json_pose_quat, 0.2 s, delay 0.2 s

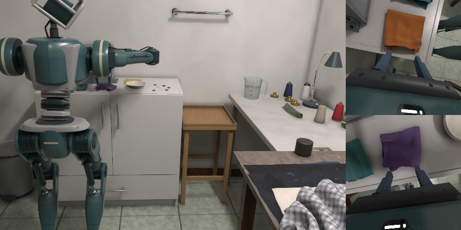R 414 -160 906, 38 -1 -93, 0 -100 1, 60. L 475 245 907, -1 -45 -89, -100 0 2, 61. Base. Camera -1501 -429 1416, 93 -8 -35, -7 -100 4
{"right": {"position": [0.414, -0.160, 0.906], "rotation": [0.005, 0.982, 0.002, 0.191], "gripper": 0.060}, "left": {"position": [0.475, 0.245, 0.907], "rotation": [0.171, 0.690, -0.685, 0.160], "gripper": 0.061}, "base": [0.000, 0.000, 0.000]}

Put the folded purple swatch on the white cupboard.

{"right": {"position": [0.415, -0.160, 0.905], "rotation": [0.006, 0.985, 0.004, 0.173]}, "left": {"position": [0.475, 0.242, 0.907], "rotation": [0.157, 0.693, -0.689, 0.144]}}
